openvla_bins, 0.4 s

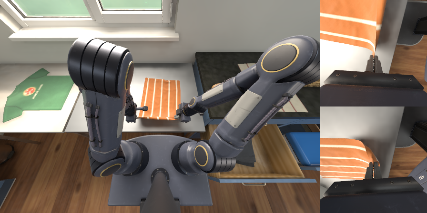R 109 70 716, -36 36 86, 0 92 -38, 2. L -167 70 715, 0 36 93, 0 93 -36, 2. Base. Head 0 62. Camera 1102, 0 -47 -88

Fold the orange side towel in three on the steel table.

127 151 137 124 130 125 12 128 151 137 123 128 128 0 128 128 128 128 128
